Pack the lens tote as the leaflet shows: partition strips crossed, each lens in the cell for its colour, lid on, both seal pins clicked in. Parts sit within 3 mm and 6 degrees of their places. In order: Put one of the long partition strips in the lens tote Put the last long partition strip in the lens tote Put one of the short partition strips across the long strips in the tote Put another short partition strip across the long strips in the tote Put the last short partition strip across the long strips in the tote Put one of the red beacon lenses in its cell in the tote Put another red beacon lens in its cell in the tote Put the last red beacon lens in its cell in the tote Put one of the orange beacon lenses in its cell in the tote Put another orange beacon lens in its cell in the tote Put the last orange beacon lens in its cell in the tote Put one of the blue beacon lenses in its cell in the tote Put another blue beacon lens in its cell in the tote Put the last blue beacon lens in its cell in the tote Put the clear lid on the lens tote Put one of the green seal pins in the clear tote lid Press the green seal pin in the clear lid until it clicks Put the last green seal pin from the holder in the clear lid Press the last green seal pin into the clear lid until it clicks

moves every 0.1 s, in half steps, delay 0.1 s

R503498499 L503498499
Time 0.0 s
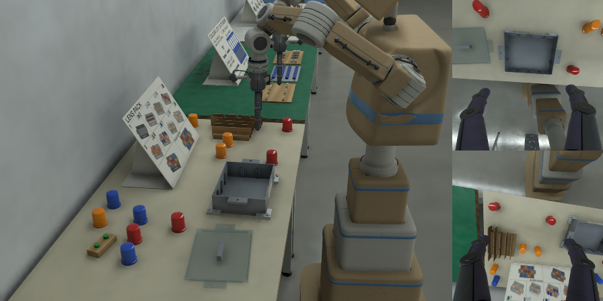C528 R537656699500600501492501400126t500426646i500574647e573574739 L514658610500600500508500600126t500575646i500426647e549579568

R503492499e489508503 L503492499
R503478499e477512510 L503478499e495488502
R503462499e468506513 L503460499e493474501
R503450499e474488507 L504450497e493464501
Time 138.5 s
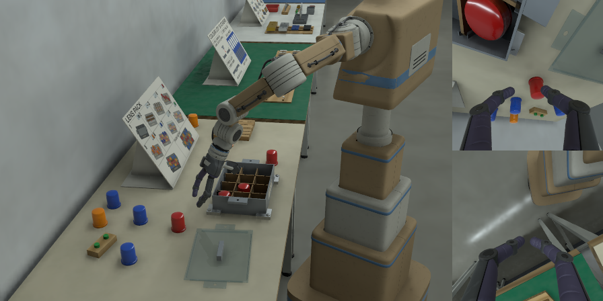C528 R620709777500600499426500433009t500487646i500512646e654610809 L461713578458590489522498402044t500531646i500470647e528612569

L451502459505522496500
L467500472501514498500
L481498484500508500500
L493496492
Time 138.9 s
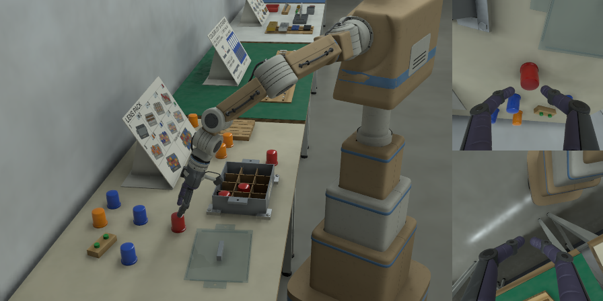C528 R620709777500600500426500433009t500487646i500512646e654610809 L451714570460592497508500400044t500531646i500470647e524614574

hold
L502496501
hold
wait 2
L504514502t500502500i500498500
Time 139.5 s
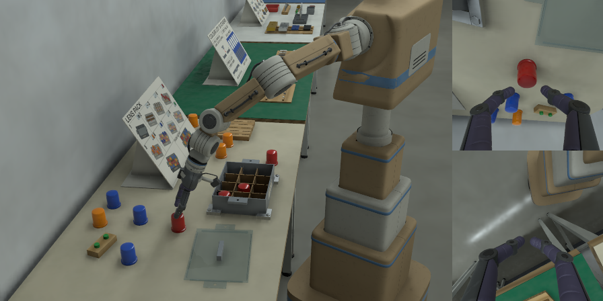C528 R620709777500600500426500433009t500487646i500512646e654610809 L450714569460591497507500400044t500531646i500470647e523615574

L504530502
L504528502500502500500
L502514501
L502504501
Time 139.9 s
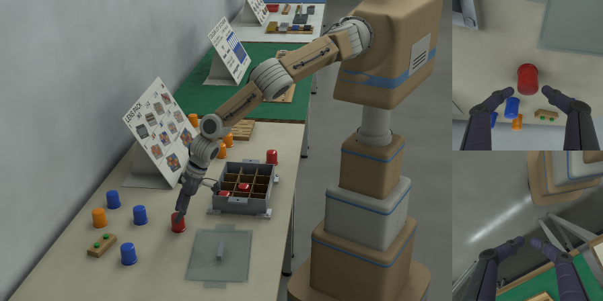C528 R620709777500600500426500433009t500487646i500512646e654610809 L450719570460592498507500400047t500532646i500469647e522618577

hold
hold
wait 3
L503494499
hold
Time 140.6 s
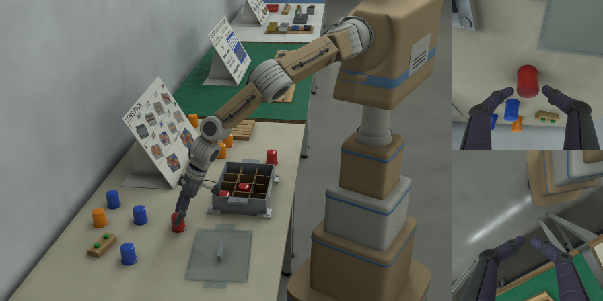C528 R620709777500600500426500433009t500487646i500512646e654610809 L450720570460591498506500400048t500532646i500468647e522618577

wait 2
Lt500495500i500505500
hold
Li500505500
Lt500496500i500505500
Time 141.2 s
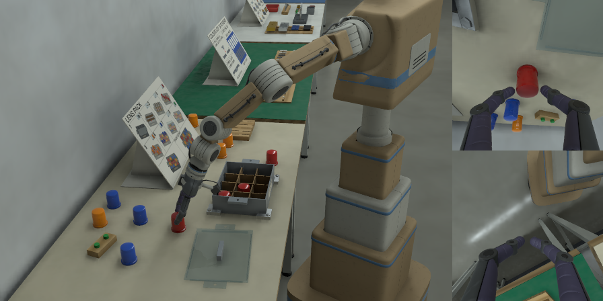C528 R620709777500600500426500433009t500487646i500512646e654610809 L450720570460591498506500400040t500528646i500472647e522618577

Lt500496500i500505500
Lt500499500i500502500
Li500503499
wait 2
Li500502499
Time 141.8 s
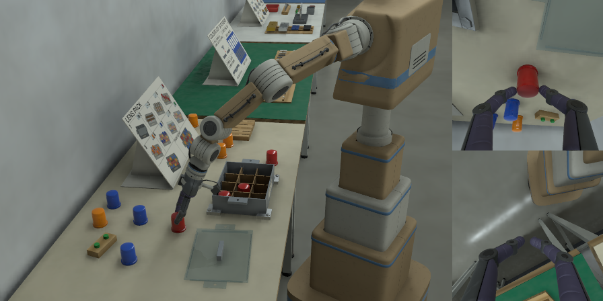C528 R620709777500600500426500433009t500487646i500512646e654610809 L450720570460591498506500400038t500528646i500474647e522618577

hold
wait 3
L504488502
L504478502
L503466499
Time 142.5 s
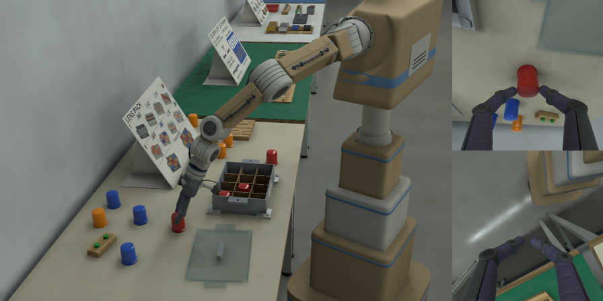C528 R620709777500600500426500433009t500487646i500512646e654610809 L451719570460592498507500400038t500528646i500474646e522617576

L503456499
L504460502
L504472502
L502486501
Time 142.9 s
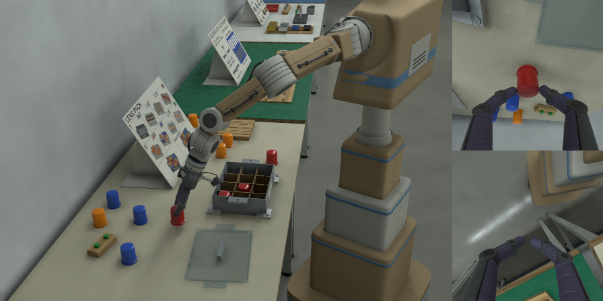C528 R620709777500600500426500433009t500487646i500512646e654610809 L451712570460591498506500400038t500528646i500474646e524613573

hold
hold
L507468504498504499500
L513442509497510496500
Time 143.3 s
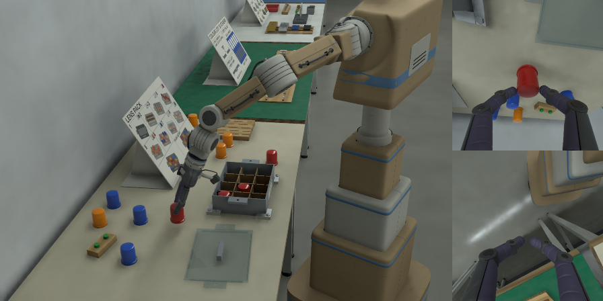C528 R620709777500600500426500433009t500487646i500512646e654610809 L451711570460592498506500400038t500528646i500474646e525612572

L528442524494528490500
L544460541489546483500
L552478547489556478500
L555488551490560479500
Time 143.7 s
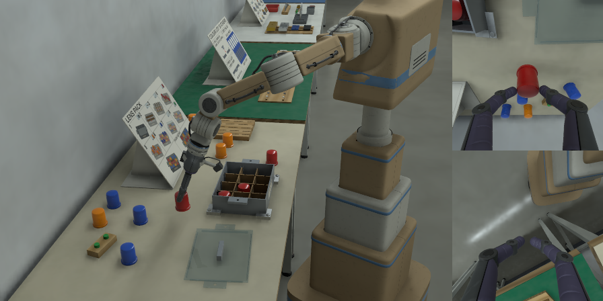C528 R620709777500600500426500433009t500487646i500512646e654610809 L457701575467594501484495402038t500528646i500474646e529609568

L556492552493562478500
L558492553495564479500
L558492553497564480500t500498499
L558494553499566481500
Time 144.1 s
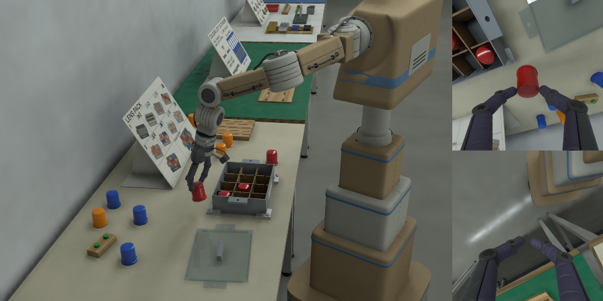C528 R620709777500600500426500433009t500487646i500512646e654610809 L468700586482598507443495418038t500528646i500474646e529609568

L558494553502566483500
L558494553505566482500
L556494552508564484500i500502500
L556494552510564485500
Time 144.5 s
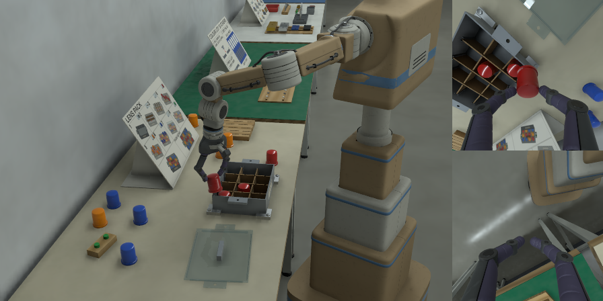C528 R620709777500600500426500433009t500487646i500512646e654610809 L480700596498599513412505452037t500528646i500474646e527609570

L558494553514564487500
L556492552515564488500
L556492552517564489500e485494515
L556494552519562490500e482492518
